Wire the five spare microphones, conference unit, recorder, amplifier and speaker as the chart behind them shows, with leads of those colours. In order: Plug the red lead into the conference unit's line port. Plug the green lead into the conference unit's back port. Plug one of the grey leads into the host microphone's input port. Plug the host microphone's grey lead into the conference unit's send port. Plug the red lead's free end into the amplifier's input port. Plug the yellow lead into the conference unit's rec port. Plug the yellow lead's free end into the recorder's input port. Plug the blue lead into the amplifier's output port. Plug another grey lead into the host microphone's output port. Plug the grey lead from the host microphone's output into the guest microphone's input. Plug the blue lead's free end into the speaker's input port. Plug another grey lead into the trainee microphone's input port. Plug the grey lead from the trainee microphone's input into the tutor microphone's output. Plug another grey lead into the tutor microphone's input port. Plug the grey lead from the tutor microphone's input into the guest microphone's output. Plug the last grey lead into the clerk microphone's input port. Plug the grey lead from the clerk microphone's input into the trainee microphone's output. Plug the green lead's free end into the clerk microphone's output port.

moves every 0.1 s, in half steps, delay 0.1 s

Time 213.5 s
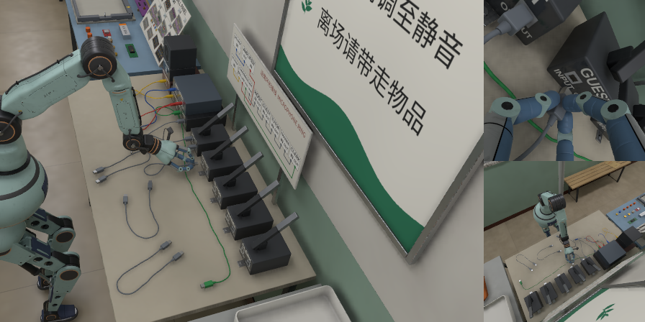C544 R491831587584552515542455421009t500486646i506503643m486509646e416714572

R512498506500494496500
R514502504
R514504500
R514506498
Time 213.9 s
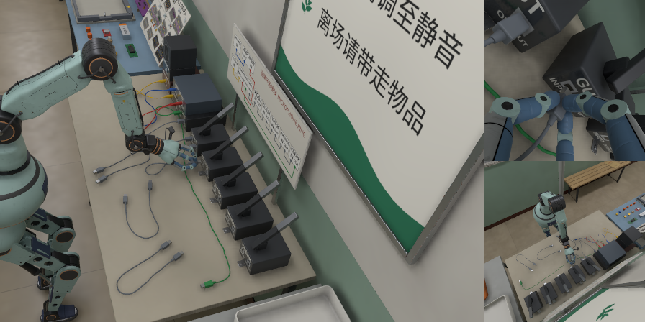C544 R494831588584551518544454423009t500486646i506503643m486509646e417716571

R514504502
R512500506
R510498506
R508498504t499508496i499499499m508493496
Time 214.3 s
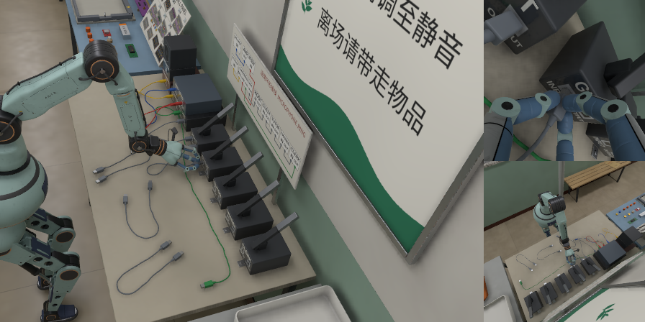C544 R496832588584551518544454423009t500486646i506503643m486509646e418717571

Rt499509495i497498497m510492495
Rt499510495i495497496m511491494
Rt499511495i494497496m513489493
Rt499518490i486492490m521484486
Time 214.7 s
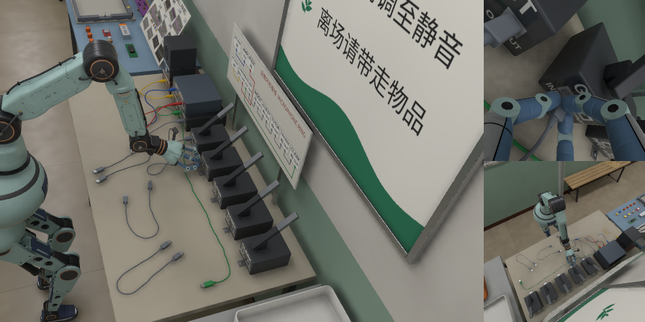C544 R496832588584551518544454423008t500487645i504502641m486510646e417717571

R500500500t499521487i482490485m526482481
Rt500510495i491495494m512490493
Rt500499500i501501500m499500500
Rt500497500i503502501m497501500
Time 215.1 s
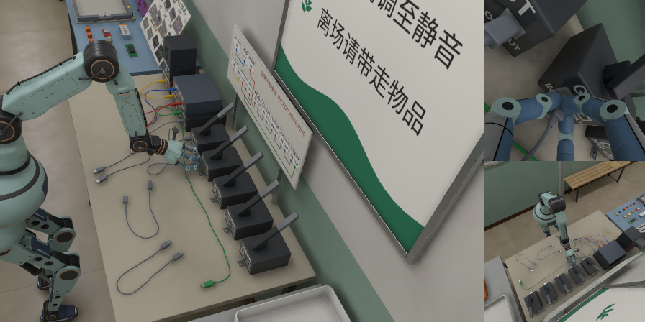C544 R496831589584551518544454423007t500487645i504502641m487510646e418717572

Rt500495500i505503501m495502500
hold
hold
Rt500498500i507504502m499500500
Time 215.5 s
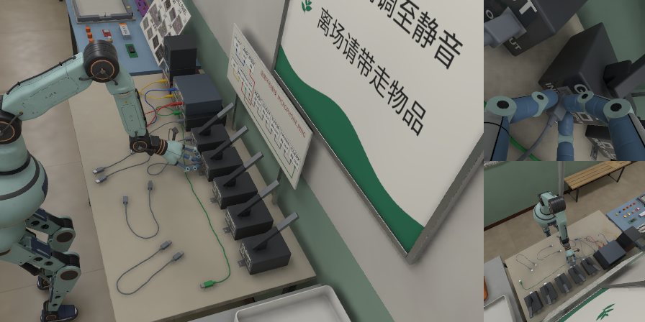C544 R496832588584551518544454423016t500482645i508504642m482512646e418717571

Rt500497501i508505504
R496500498500496500500i508505504
R490500494502488502500t500498501i506504503
R492500494504482504500m499499501
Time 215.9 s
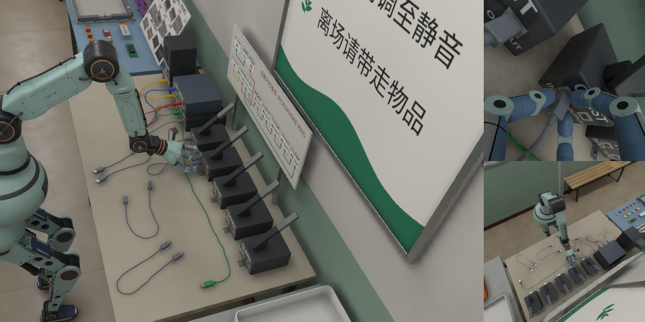C544 R496832588584551520546454424025t500479646i516509645m482512646e418716570

R498502494504482506500
R500502498502486504500i502501500
hold
hold
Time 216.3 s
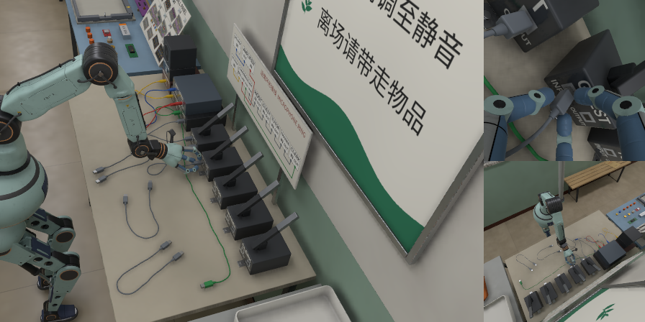C544 R495832588580553530555457429027t500479646i518511646m481511647e418716566

Rt500501500m502499499
Rt500505500i497498500m505497499
hold
Rt500505500m504498500
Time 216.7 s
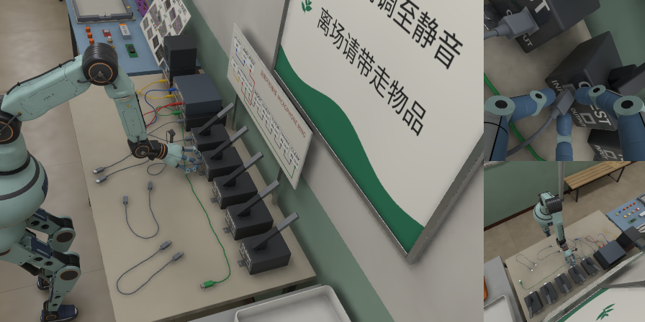C544 R495832588579553530555457429022t500482646i517510646m484509646e418716566

Rt500505500i497498500m504498500
Rt500499500i497498500m500501500
Rt500499500i497498501
Ri496498501
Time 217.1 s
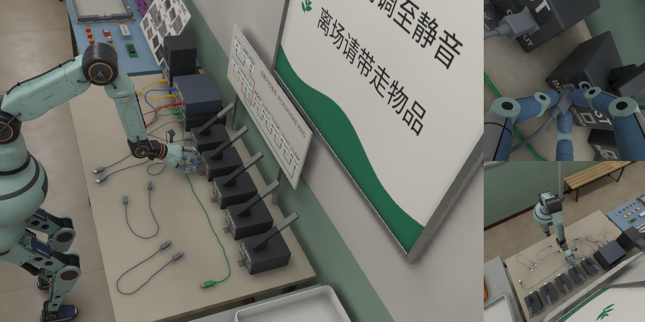C544 R495832588579553530555457429019t500483647i515508646m485509647e418716566

Ri496498500
Rt500501500m500499500
Rt500512495i487493492m513492493
Rt500521489i477487483m525485484
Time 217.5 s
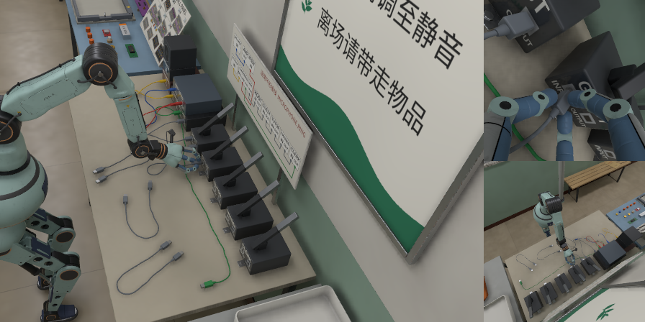C544 R495832588579553530555457429016t500483647i511506647m484509646e418716566

Rt500526484i472484476m531482476
R506500502t500521487i479488483m526483480
R514502506t500517490i483490487m521485485
R520502508t500519489i481489485m524483482
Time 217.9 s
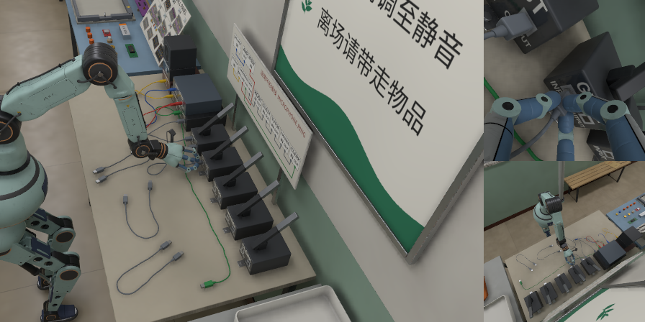C544 R495831588580552530555457429008t500487645i505503643m487509645e418716566

R526504510t500522487i479487483m527482479
R524504510t500524485i478487482m529481477
Ri479488483
R514504506i479488482m529483478
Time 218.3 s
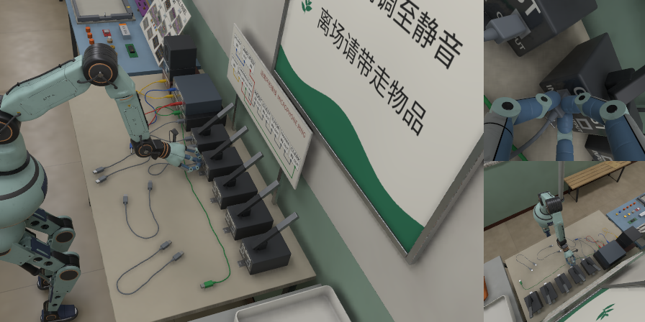C544 R497831589579553530555457428006t500487645i504502642m487508645e419716566

hold
Rt500522487i480488483m528483479
R508504504t500511495i490494493m514491492
R500504502t500499500i500500501m500499500
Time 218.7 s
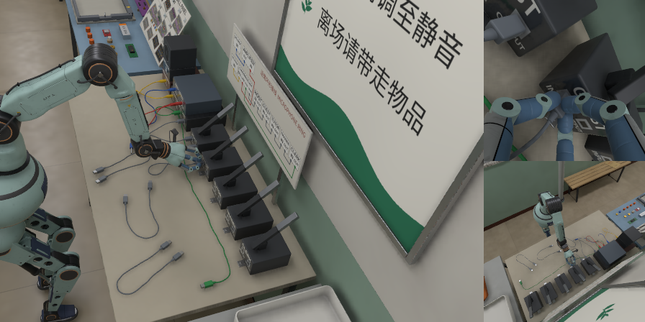C544 R497831589580553530555457429006t500486645i504502642m487509645e419716566

R498504500t500497500i502501500m498501500
R496504500t500496500i504502500m496501500
Rt500493500i511506502m494502500
R496502500t500496500i511506503m496500500
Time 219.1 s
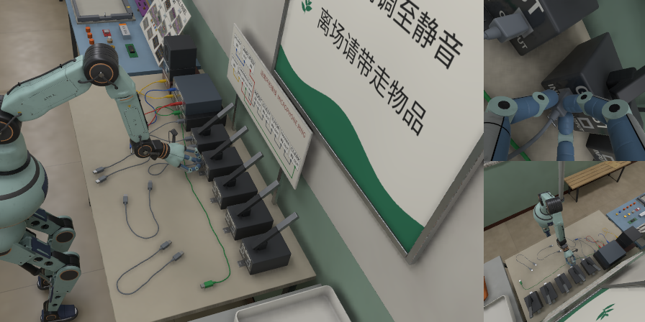C544 R497832589579553530555457429016t500482646i508505642m483511646e419716566

R494496498t500495501i512507504m494502501
R490492496t500497501m498501501
R480484492
R470478490
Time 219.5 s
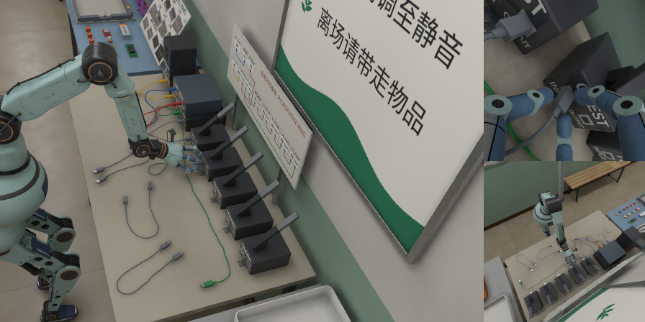C544 R495831588579553530555457429030t500477646i519511646m479512647e418715566

R456474496500510504500t500499500i501501500
R438474504500526508500
R434478514498536510500i501500500
R440488522498540512500
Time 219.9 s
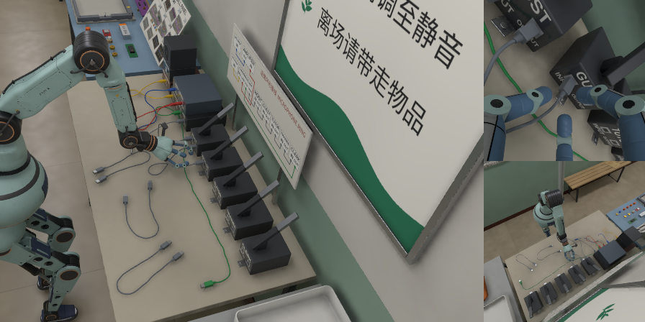C544 R482825588581556517545459421032t500476646i520512646m479512647e409705571

R450496524498540512500
R454500522498540512500
R456500522500540512500
R460500524502540512500
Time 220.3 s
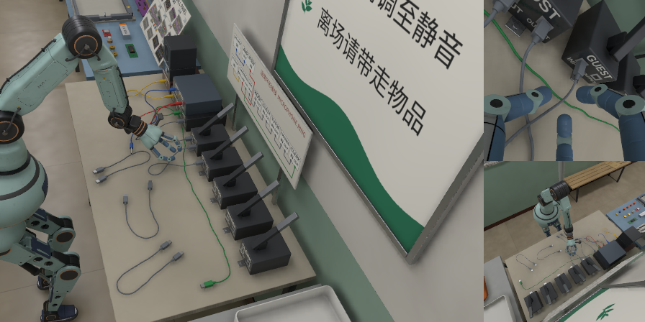C544 R472824591577563493523461411032t500476646i521512646m479512647e401701581

R462500522502542512500
R462500522504542512500
R460500522506544514500
R458500522506546514500
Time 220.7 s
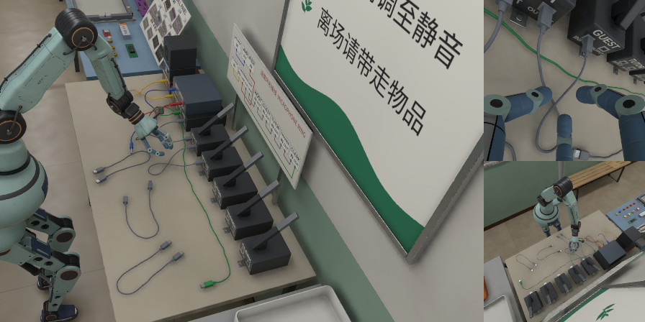C544 R463824595566570472497465406032t500476646i521512646m479512647e396701588

R454500524506550514500
R450500524510556514500
R446500526512560514500
R442498526514564514500
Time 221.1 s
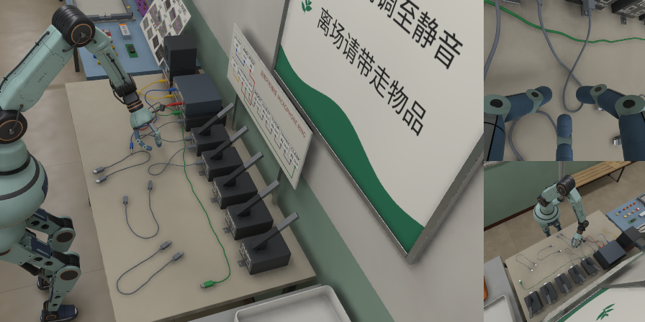C544 R451824600543578455463469412032t500476646i521512646m479512647e393702593

R436498528516566512500
R430500530516566510500
R428506528516560508500
R428514528516554506500
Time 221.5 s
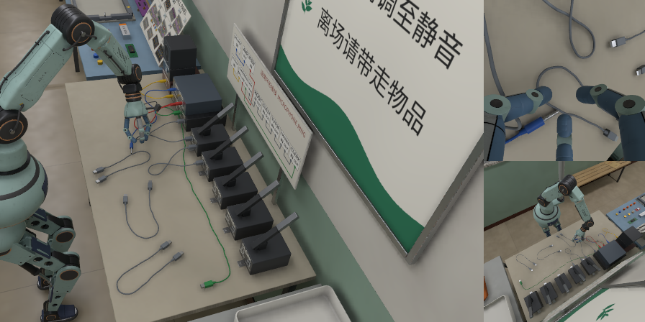C544 R435825606515586450428475435032t500476646i521512646m479512647e392702595

R444520522512538504500
R472526512504518504500
R492522504502506502500
hold
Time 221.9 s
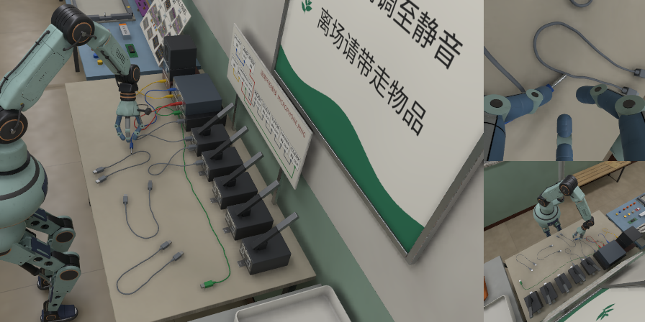C544 R427829609505588453418476447032t500476646i521512646m479512647e392704598

hold
R500502498
R502510500500494500500
R504518500498488500500
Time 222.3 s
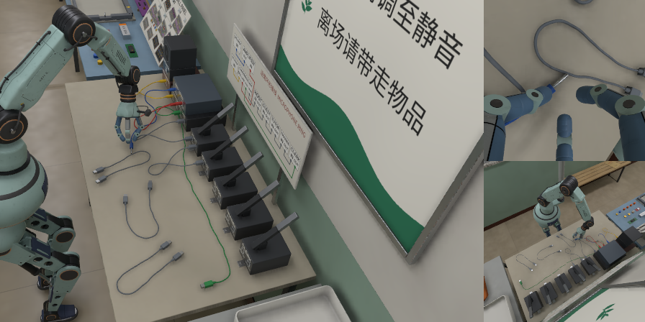C544 R427830609506588454419477446032t500476646i521512646m479512647e392704598

R504524500
R504526500
R504524500
R502522500
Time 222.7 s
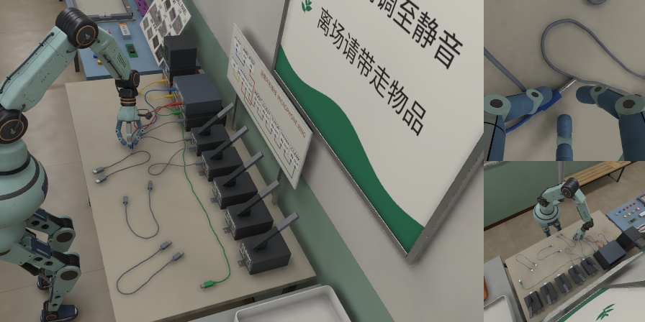C544 R428835609507588453421476443032t500476646i521512646m479512647e394707600

R500516500
R498510500
R488504498
R476502496m499500500
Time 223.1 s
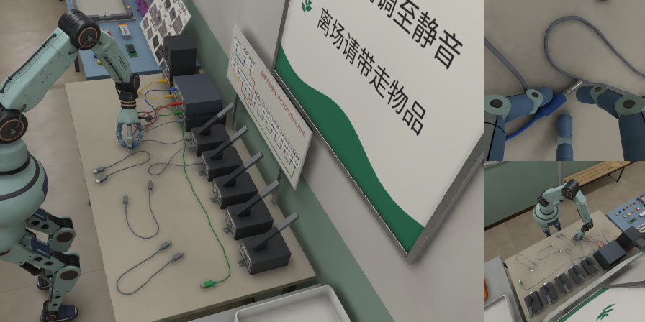C544 R428838609507588453421477444031t500477646i521512646m480512646e394709601

R468502494
R462502494
R462502494t500499501
R466504494m498500501
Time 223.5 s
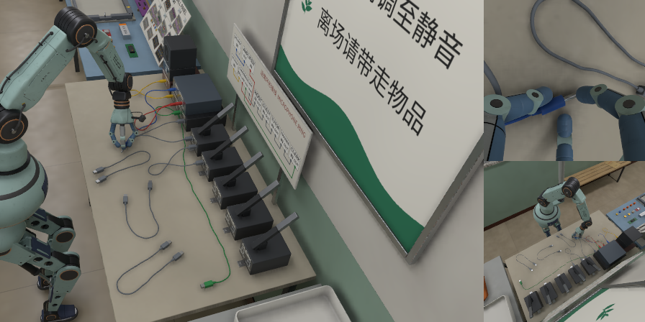C544 R420837608508588453421477443031t500477646i521512646m480512646e392706601

R472504496500500502500
R482500496
R492486498t500498501
R500474502498500500500m498501500
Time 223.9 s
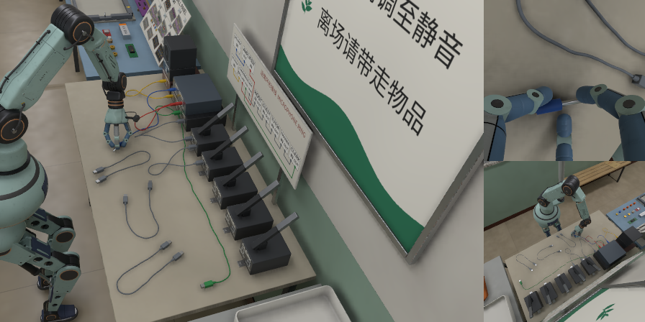C544 R416836607507588453421477443032t500476647i521512646m479512647e390705601

R504474514484504498500m500501500
R506484524468508498500t500500499
R506496532460510498500m501500500
R506500532460512496500
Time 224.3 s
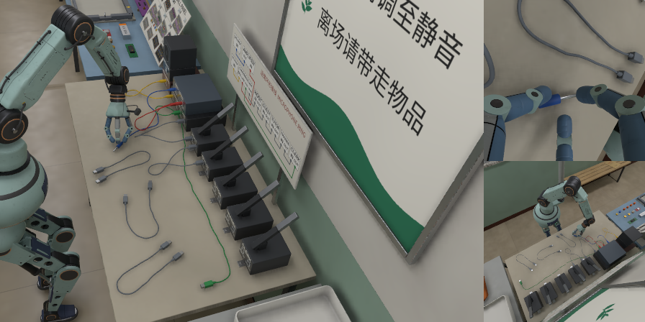C544 R418832610506580440419469451033t500475647i521512646m479513647e389708605

R504504530460512496500
R504508526460510496500
R502506516474506498500
hold
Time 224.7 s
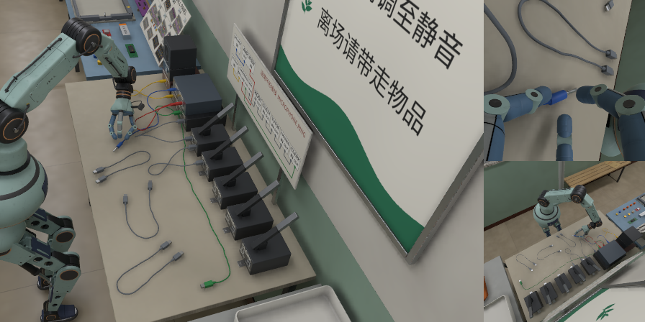C544 R419832616502559419415459468032t500475646i521512646m479512647e392727618

R500500500
hold
R500502500500502500500
R500504494500514500500
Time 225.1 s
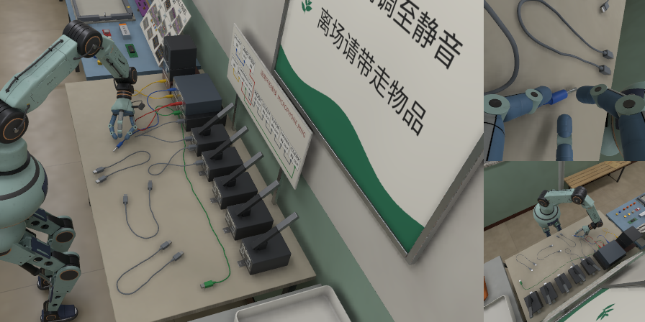C544 R419832616502559419414459468032t500475646i521512646m479512647e392728619

R500506486500526500500
R500508480500534500500
R500508480500534500500
R500508482500534500500
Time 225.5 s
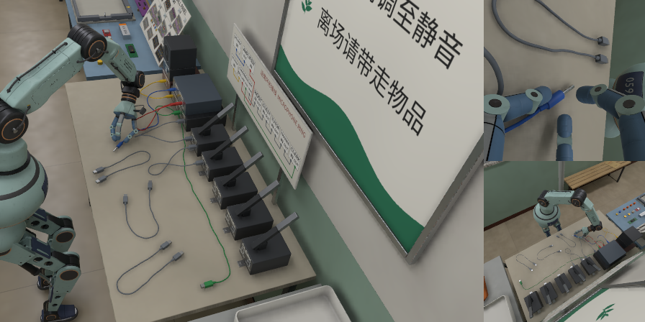C544 R418834613484559421409460488032t500475646i521512646m479512647e397730616

R498508482500532500500
R498514486500520500500t500503499i496498499m505497498
R498520490t500503500i498499500m502499499
R498518494i496498499m504497499
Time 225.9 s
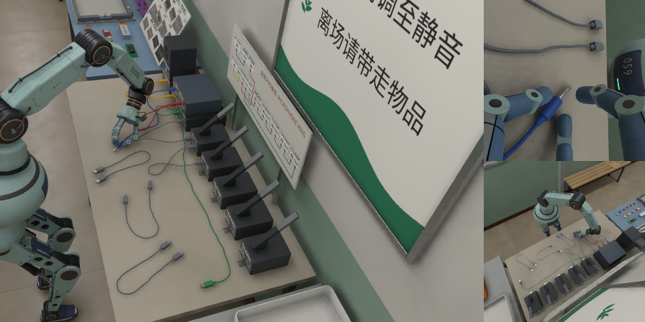C544 R417837610472558424409460502027t500477646i519511646m482511646e401733613

R498512498i500500501m499500501
R498510500t500499500i497498499m502498499
R498510500t500502499i493496497m506495497
Rt500503499i491495496m507494497
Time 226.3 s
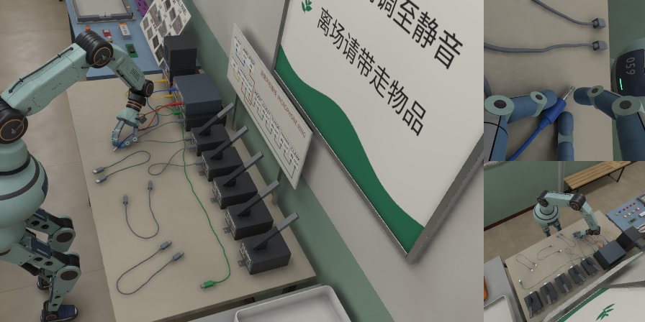C544 R417838610472558424408460503019t500483643i516509645m486510644e401734614

hold
hold
Rt500501501i498499499m504496498
Ri498499500
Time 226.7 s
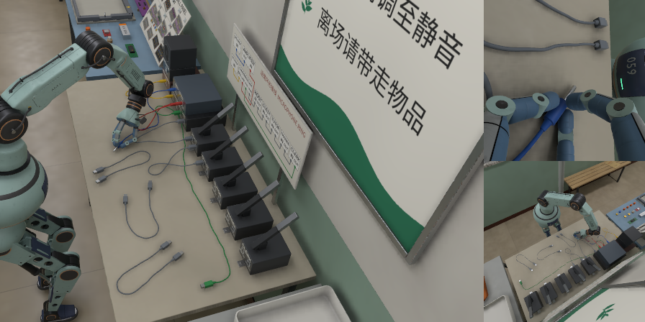C544 R417838610473558424408460502010t500486643i509505642m489509644e401734614

hold
Rm505495498
Rt500501501i499499500
R498500498t500501500
R498494498
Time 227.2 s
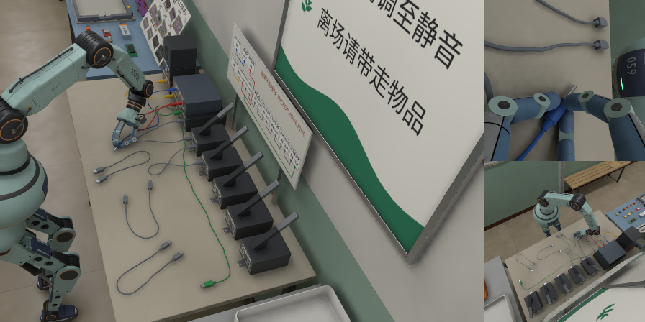C544 R417838610473559424408460502009t500486644i508504642m489509645e401734614

R498486502t500502500i498499500m506494497
R496478510500498500500t500501500i501501501m502496499
R486470534500484500500t500500501i504502502m499498500
R474466560500466500500t500501500i503502502m499497500
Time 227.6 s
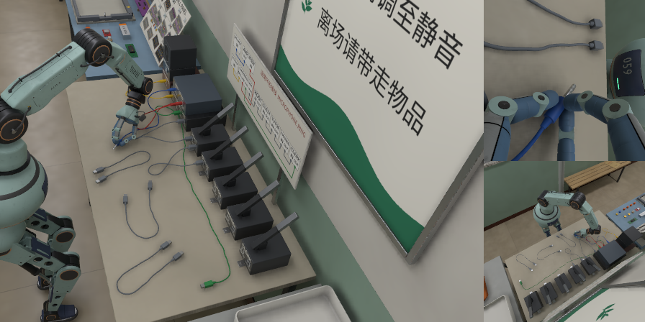C544 R416835611474559423408460500009t500484645i507504643m491508645e400732614

R466470578500450500500
R464480582500438500500
R464486582500434500500
R464488584500434498500t500503499
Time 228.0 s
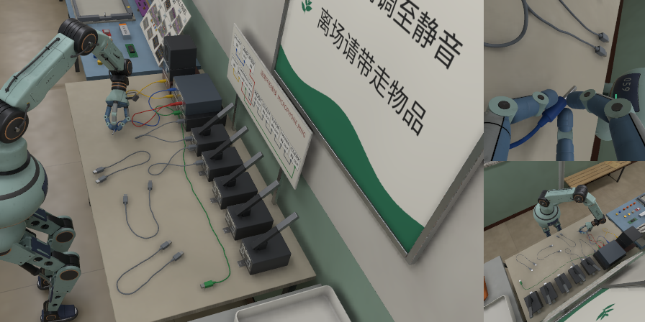C544 R410829628506559419416460464012t500483646i510506645m489507645e387728622

R464490584500436498500m502498499
R466490582500436500500i499500499
R468490582500438500500t500503499i498499499m503497499
R472492582502440498500t500504499i497499499m504496498
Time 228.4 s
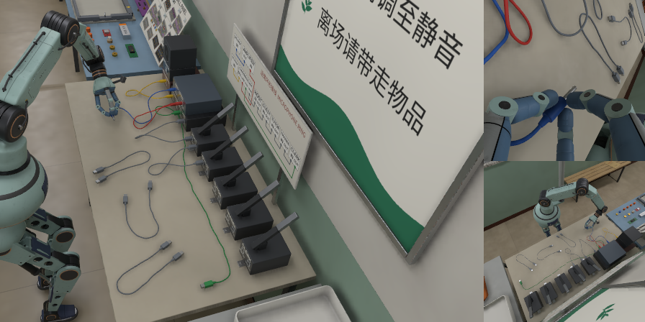C544 R404827649547559434446460426011t500484646i509505644m489508645e367726630

R472494582502438498500t500503499i499499500m503497499
R472494582502438498500t500504498i499499499m503496498
R474492582502438500500t500505498i498499499m504496497
R480492582502440500500m505495497
